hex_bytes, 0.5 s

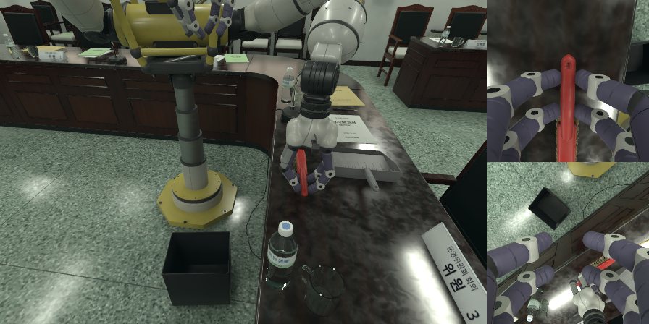R -117 122 854, 0 100 0, 72 0 70, 45, tips 29 -36 235, 29 35 235, -29 35 235, -29 -35 235. L 205 547 640, 1 100 -8, -99 2 14, 17, tips 29 21 234, 29 -21 234, -29 -22 234, -29 21 234. Camera 1359, 0 59 81, 100 -1 0

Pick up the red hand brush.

800800800800800800C5F8008008008008008008008008008008008008137F971F800800800FEE8007B47DA80086D7C98008737CB8007927CA
